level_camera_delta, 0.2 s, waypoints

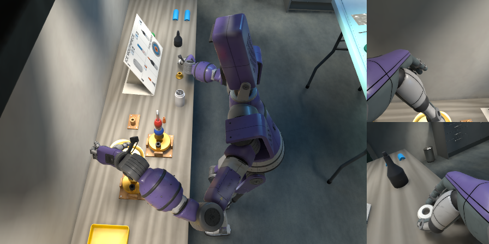R 18 1510 1598, -55 67 51, 68 0 73, 20, tips 16 22 124, 15 70 125, 6 44 67, -10 41 59. L -244 1047 661, -3 64 76, 100 0 4, 96, tips 15 12 123, 21 -106 124, 4 -106 125, -13 -107 122. Base. Camera 1522, 1 81 59, 100 -2 0

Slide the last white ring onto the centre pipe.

R499484496500499500485t499505499i500496499m500500500r500500500 L500500500 B500500500
